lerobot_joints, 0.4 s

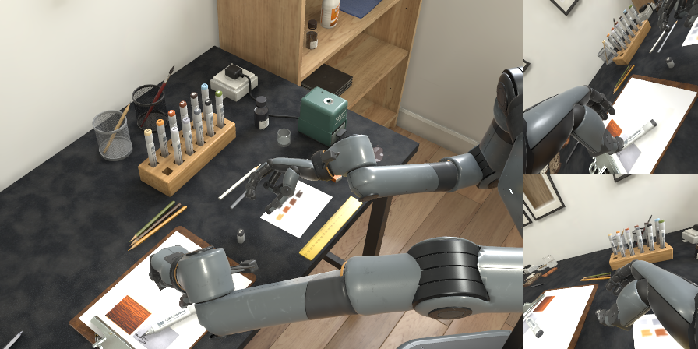R joints -12 17 -12 124 -11 -50 95, 562 -253 95, 66 49 -57, 60 -80 0, 40, tips 17 19 124, 26 75 124, 6 75 124, -13 40 67. L joints 102 17 -147 45 31 33 93, 746 -36 117, 17 0 -99, -42 90 -7, 44, tips 17 -16 123, 26 -77 125, 6 -77 124, -13 -40 67. Torso joints 573. Camera 663 602 1075, -8 -69 -72, -99 12 0
{"right_j1.pos": -11.6, "right_j2.pos": 17.4, "right_j3.pos": -11.7, "right_j4.pos": 123.6, "right_j5.pos": -10.8, "right_j6.pos": -50.3, "right_j7.pos": 95.4, "right_grip.pos": 41, "right_thumb_x.pos": 17.0, "right_thumb_y.pos": 19.0, "right_thumb_z.pos": 123.7, "right_index_x.pos": 26.1, "right_index_y.pos": 75.1, "right_index_z.pos": 124.5, "right_middle_x.pos": 5.6, "right_middle_y.pos": 75.0, "right_middle_z.pos": 124.1, "right_ring_x.pos": -13.1, "right_ring_y.pos": 40.2, "right_ring_z.pos": 66.7, "left_j1.pos": 102.3, "left_j2.pos": 17.2, "left_j3.pos": -146.8, "left_j4.pos": 45.3, "left_j5.pos": 30.7, "left_j6.pos": 32.7, "left_j7.pos": 93.0, "left_grip.pos": 46, "left_thumb_x.pos": 17.0, "left_thumb_y.pos": -16.5, "left_thumb_z.pos": 123.5, "left_index_x.pos": 26.3, "left_index_y.pos": -76.8, "left_index_z.pos": 124.9, "left_middle_x.pos": 5.6, "left_middle_y.pos": -77.5, "left_middle_z.pos": 124.3, "left_ring_x.pos": -13.1, "left_ring_y.pos": -40.3, "left_ring_z.pos": 66.6, "t1.pos": 572.9}

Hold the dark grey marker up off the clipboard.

{"right_j1.pos": -11.1, "right_j2.pos": 17.8, "right_j3.pos": -11.5, "right_j4.pos": 124.6, "right_j5.pos": -10.2, "right_j6.pos": -51.7, "right_j7.pos": 95.2, "right_grip.pos": 42, "right_thumb_x.pos": 17.0, "right_thumb_y.pos": 18.6, "right_thumb_z.pos": 123.7, "right_index_x.pos": 25.9, "right_index_y.pos": 75.4, "right_index_z.pos": 124.5, "right_middle_x.pos": 5.6, "right_middle_y.pos": 75.2, "right_middle_z.pos": 124.2, "right_ring_x.pos": -13.0, "right_ring_y.pos": 40.2, "right_ring_z.pos": 66.0, "left_j1.pos": 103.5, "left_j2.pos": 17.5, "left_j3.pos": -147.3, "left_j4.pos": 46.0, "left_j5.pos": 31.1, "left_j6.pos": 33.1, "left_j7.pos": 93.3, "left_grip.pos": 46, "left_thumb_x.pos": 17.1, "left_thumb_y.pos": -16.0, "left_thumb_z.pos": 123.5, "left_index_x.pos": 26.5, "left_index_y.pos": -76.7, "left_index_z.pos": 124.9, "left_middle_x.pos": 5.6, "left_middle_y.pos": -77.4, "left_middle_z.pos": 124.5, "left_ring_x.pos": -13.0, "left_ring_y.pos": -40.3, "left_ring_z.pos": 65.9, "t1.pos": 541.2}
